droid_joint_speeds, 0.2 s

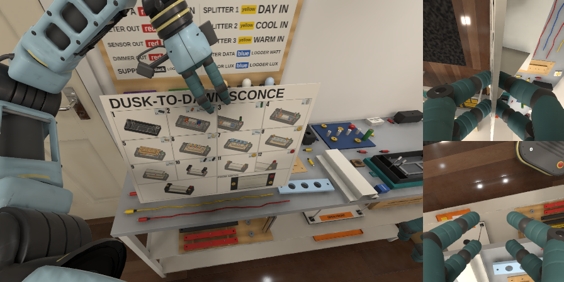R joints 129 66 -125 117 -76 85 111, 416 -279 995, 0 0 -100, -41 91 0, 28, tips 19 -22 131, 19 22 131, -19 22 131, -19 -22 131. L joints 109 63 -67 112 -59 95 99, 396 175 1203, 17 -43 -89, 79 59 -14, 0, tips 19 5 130, 19 -7 130, -19 -7 130, -19 5 130. Torso joints 678. Base. Head 28 43. Camera 125 41 1383, 64 34 -69, 47 -88 0

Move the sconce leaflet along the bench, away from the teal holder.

[0.01, 0.00, 0.00, 0.02, 0.00, 0.01, 0.02, 0.74, 0.000, 0.000, 0.000, 0.000, 0.000, 0.000, 0.000, 0.000, 0.000, 0.000, 0.000, 0.000, -0.04, 0.07, -0.01, 0.09, -0.01, -0.05, -0.01, 1.00, 0.000, 0.000, 0.000, 0.000, 0.000, 0.000, 0.000, 0.000, 0.000, 0.000, 0.000, 0.000, 0.000, 0.000, 0.000, 0.00, 0.00, 0.00]
